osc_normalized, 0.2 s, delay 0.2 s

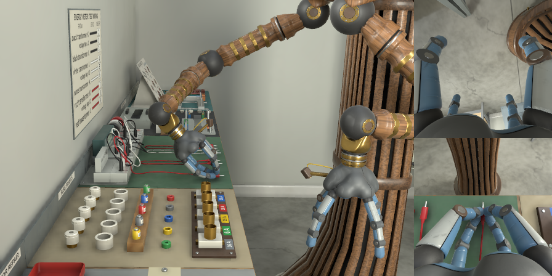R 468 71 27, -68 -1 -73, 51 71 -48, 7, tips 0 -11 177, 12 1 177, 3 16 178, -17 -3 178. L 158 598 50, 0 0 -100, 45 -89 0, 195, tips 0 110 179, 110 0 179, 0 -110 179, -110 0 179. Base. Camera 550 1700 576, -3 -97 -25, -100 3 3

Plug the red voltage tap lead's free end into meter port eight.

[-0.010, -0.212, 0.054, 0.001, -0.003, 0.065, 1.00, 0.000, 0.012, -0.005, -0.008, 0.004, -0.011, 0.000, -0.011, -0.009, 0.010, 0.000, -0.009, 0.000, 0.000, 0.000, 0.000, 0.000, 0.000, -1.00, 0.000, 0.000, 0.000, 0.000, 0.000, 0.000, 0.000, 0.000, 0.000, 0.000, 0.000, 0.000, 0.000, 0.000, 0.000]
